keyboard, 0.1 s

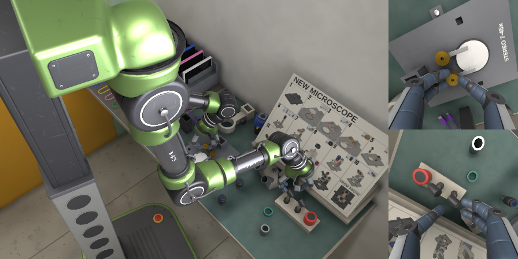R 333 1147 665, 0 100 0, -98 0 18, 30, tips 0 -24 146, 12 23 147, -12 23 146. L 40 1223 900, 0 100 0, -98 0 -21, 14, tips 0 17 144, 12 -14 146, -12 -15 146. Base. Camera 1991, 0 78 63, 100 0 0

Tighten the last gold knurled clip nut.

R> x1 L> q4 z2 thumb 0 1 0 index 0 -2 1 middle 0 -1 1
